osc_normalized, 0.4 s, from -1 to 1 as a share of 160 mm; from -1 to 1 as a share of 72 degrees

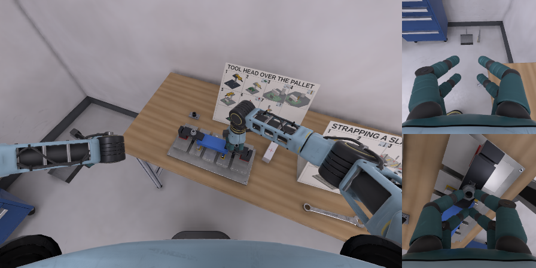R 496 -136 913, 0 0 -100, -99 -12 0, 13, tips 19 -14 130, 19 14 131, -19 5 130, -19 -5 130. L 415 390 1029, 32 69 -65, 91 -42 0, 30, tips 18 23 131, 19 -23 131, -19 -23 131, -19 23 131. Base. Head 0 57. Camera 124 1 1588, 54 0 -84, 0 -100 0

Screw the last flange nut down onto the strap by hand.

[0.054, -0.006, -0.001, 0.000, 0.002, -0.380, 1.00, 0.000, 0.006, -0.005, 0.000, -0.006, -0.010, 0.000, -0.006, -0.009, 0.000, 0.009, -0.009, 0.000, 0.000, 0.000, 0.000, 0.000, 0.000, 0.46, 0.000, 0.000, 0.000, 0.000, 0.000, 0.000, 0.000, 0.000, 0.000, 0.000, 0.000, 0.000, 0.000, 0.000, 0.000, 0.000, 0.000]
